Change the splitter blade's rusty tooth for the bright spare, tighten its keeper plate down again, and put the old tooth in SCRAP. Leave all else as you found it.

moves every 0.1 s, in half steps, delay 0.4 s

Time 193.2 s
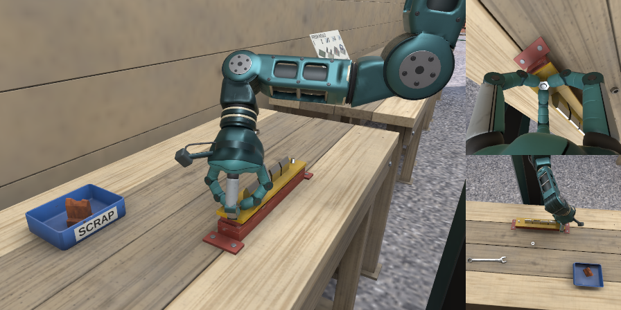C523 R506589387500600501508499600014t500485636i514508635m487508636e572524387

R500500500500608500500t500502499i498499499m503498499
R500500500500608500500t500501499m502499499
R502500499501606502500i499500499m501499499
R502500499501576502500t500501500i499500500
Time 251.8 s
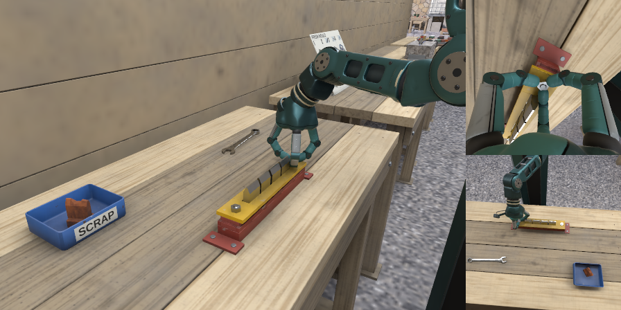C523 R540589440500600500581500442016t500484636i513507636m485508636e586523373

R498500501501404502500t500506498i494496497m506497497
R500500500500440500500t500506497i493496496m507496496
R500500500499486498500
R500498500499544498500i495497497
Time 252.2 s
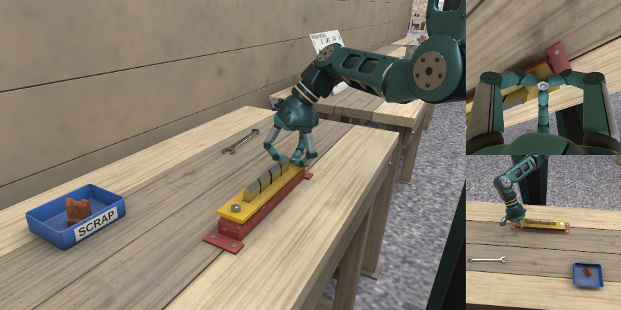C523 R540589440500600500600500506021t500481636i516509636m483510636e581524380

R500498500500588500500
R502500499500606500500
R500500500500606500500
R499500498501600502500i496498498m504498498
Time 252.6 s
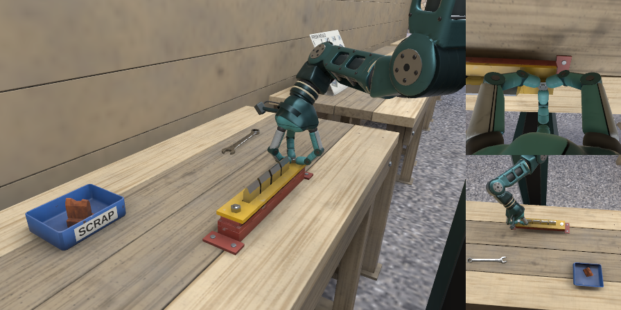C523 R540589440500600500587500549013t500485635i512507635m486508635e579524387

R499500498501592502500t500502499i497498498m503498498
R500498500501564502500t500501499i499499499m501499499
Rt500499500i500500499m499500500
R500500500502476499500t500499500i501500500
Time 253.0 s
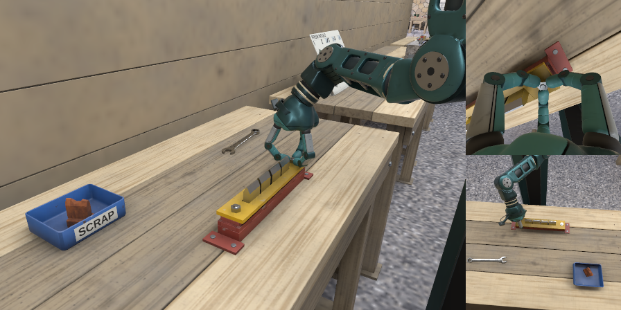C523 R540589440501600500598499481013t500485635i512507635m486508635e583524377

R500500500501434497500t500498500i501501500m499501500
R500500500499408498500t500497500i502501500m498501500
R500500500500396500500t500498501i501501501m499501501
R498500501501392502500t500501500i499500500m501500500
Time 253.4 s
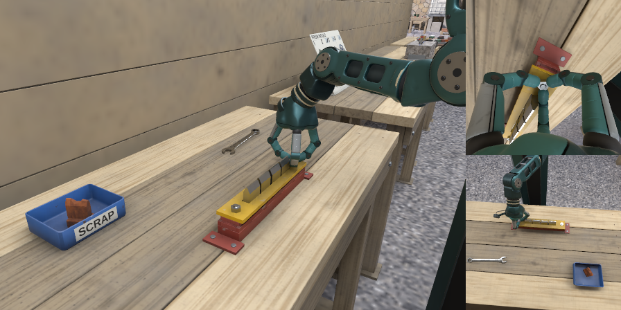C523 R540589440499600500579501439015t500485636i513507635m486508635e586523372

R498500501500392500500t500504499i496498498m504498499
R501500502500416500500t500506497i493496496m506496496
R500500500498456501500m506497496
R500500500497512499500t500504498i495497497
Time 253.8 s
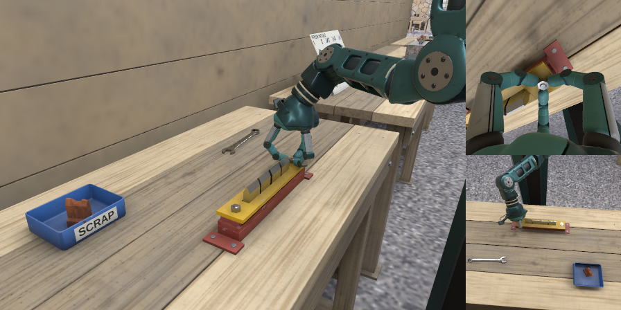C523 R540589440500600500600500495019t500482636i515509636m484509636e582524378

R500500500499566498500t500502499i497498499m503498499
R500500500500598500500
R500500500500608500500
R500500500500604500500t500503499i496498498m504497498
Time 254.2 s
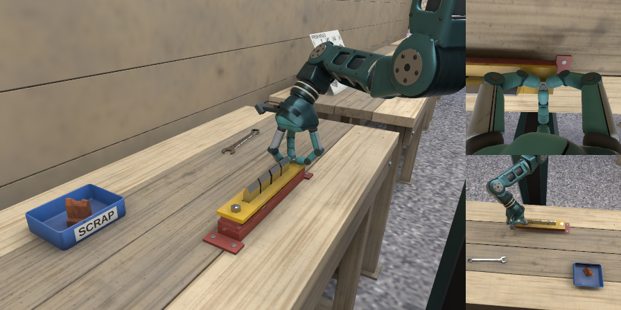C523 R540589440499600500586501551013t500485635i512507635m487508635e579524387

R500500500500598500500m504497497
R500500500501582502500t500502499i498499498m503498498
R497500499503550501500t500500499i499500500m501500500
R499500498502508499500t500499500i501500500m499500500
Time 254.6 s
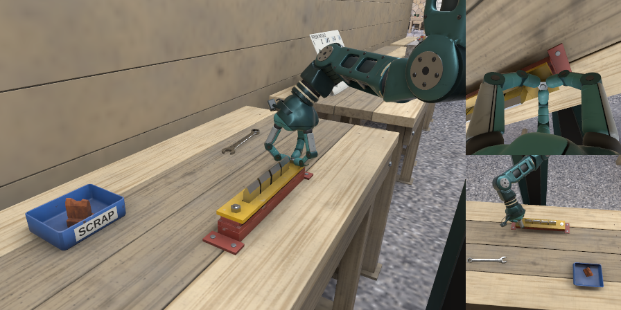C523 R540589440500600500600500492013t500485635i512507635m486508635e582524378

R500500500500458500500t500498500i501501500m498501500
R500502500500420500500t500498500i502501500m498501500
R498502501500402500500t500497500i502501500m497502500
R498500501500396500500t500500501i500500501m502499501
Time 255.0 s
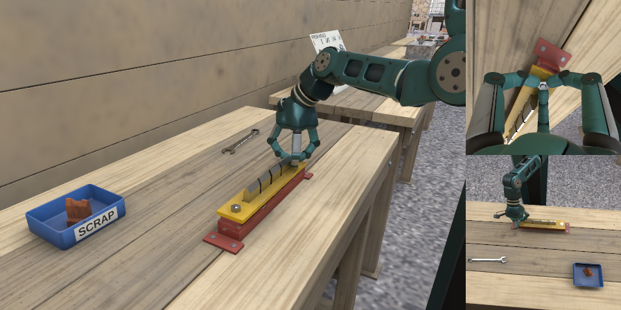C523 R540589440500600500580500440014t500485636i513507635m486508635e586523372

R500500500500392500500t500502500i498499500m502499500
R500500500500398500500t500505499i495497498m505497498
R498500501498432501500t500505497i493496496m506497496
hold
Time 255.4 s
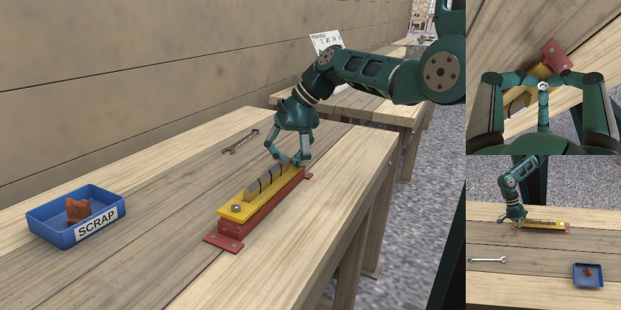C523 R540589440500600500599500483019t500482636i515509636m484509635e583524376

R500498500499534498500t500503498i495497497m504497497
R500498500499582498500t500503499m505497497
R500498500500604500500t500502500i497499499m503498499
R500500500501606502500t500502499
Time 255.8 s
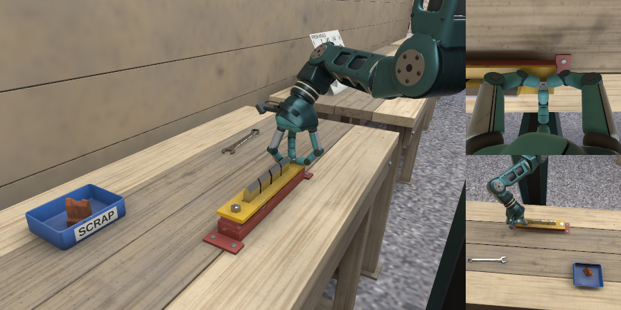C523 R540589440499600500588500548014t500485635i513507635m487508635e579524387

R500500500500602500500i497498498
R500500500500596500500i498499498m502499498
R500500500503570501500t500501499i499499499m501499499
R498500501503536501500t500499500i500500501m500500499
